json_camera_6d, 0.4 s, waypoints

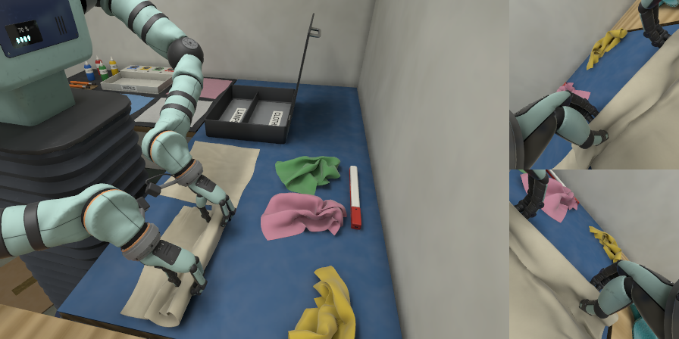R -127 213 554, 2 82 57, 97 11 -20, 22, tips 14 23 104, 17 57 105, 4 57 105. L -90 117 690, 2 82 58, -98 -11 19, 22, tips 13 -23 104, 18 -57 105, 3 -57 105. Base. Camera 527, 0 -81 -58
{"right": {"position": [-0.127, 0.213, 0.554], "rotation": [0.224, -0.564, 0.795, 0.974, 0.110, -0.196], "gripper": 0.022, "thumb": [0.014, 0.023, 0.104], "index": [0.017, 0.057, 0.105], "middle": [0.004, 0.057, 0.105]}, "left": {"position": [-0.090, 0.117, 0.690], "rotation": [-0.220, 0.567, -0.794, -0.975, -0.112, 0.191], "gripper": 0.022, "thumb": [0.013, -0.023, 0.104], "index": [0.018, -0.057, 0.105], "middle": [0.003, -0.057, 0.105]}, "base": [0.000, 0.000, 0.000]}

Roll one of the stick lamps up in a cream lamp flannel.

{"right": {"position": [-0.111, 0.223, 0.556], "rotation": [0.219, -0.567, 0.794, 0.975, 0.100, -0.197], "gripper": 0.007, "thumb": [0.014, 0.036, 0.101], "index": [0.018, 0.048, 0.102], "middle": [0.004, 0.053, 0.103]}, "left": {"position": [-0.074, 0.127, 0.692], "rotation": [-0.224, 0.567, -0.793, -0.974, -0.100, 0.204], "gripper": 0.008, "thumb": [0.014, -0.037, 0.100], "index": [0.018, -0.049, 0.103], "middle": [0.003, -0.053, 0.103]}, "base": [0.000, 0.000, 0.000]}
